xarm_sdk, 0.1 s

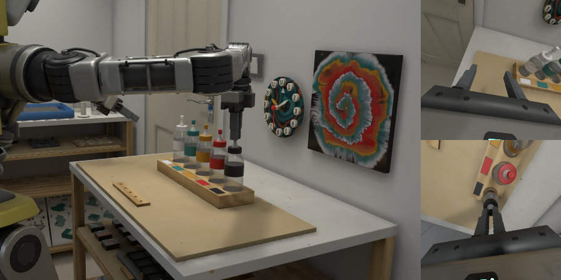R 422 -430 197, 1 0 -100, 99 10 1, 10. L 588 41 174, 70 -43 -57, -52 -85 1, 61. Base. Camera -697 -956 448, 86 46 -21, 48 -88 3
right.set_servo_cartesian([421.9, -430.4, 196.9, 179.3, 0.2, 95.7])
right.set_gripper_position(78)
left.set_servo_cartesian([587.6, 41.4, 173.7, 179.4, -55.4, -31.1])
left.set_gripper_position(469)
base.move(0.0, 0.0, 0.0)

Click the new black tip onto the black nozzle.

right.set_servo_cartesian([421.3, -431.9, 184.0, 179.8, -0.1, 96.2])
right.set_gripper_position(0)
left.set_servo_cartesian([589.4, 40.0, 172.3, 179.5, -55.2, -31.2])
